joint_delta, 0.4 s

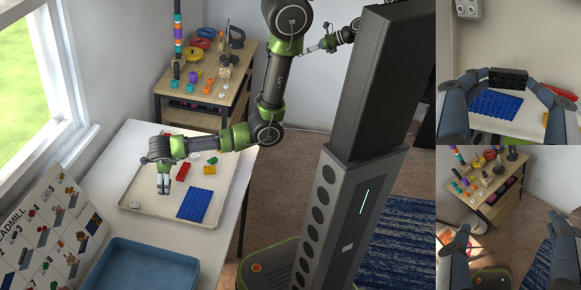R joints 25 -10 126 55 -92 62, 512 -273 328, 72 1 -69, 1 -100 0, 126, tips 0 -75 146, 12 74 147, -12 74 147. L joints 69 -4 87 38 -90 80, 262 518 60, -2 2 -100, 88 -48 -2, 57, tips 0 36 145, 12 -38 146, -12 -38 146. Torso joints 795. Base. Camera -812 876 1166, 69 -36 -63, -44 -90 4

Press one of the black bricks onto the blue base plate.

L536375614475422379485t500471492i500525495m500525495
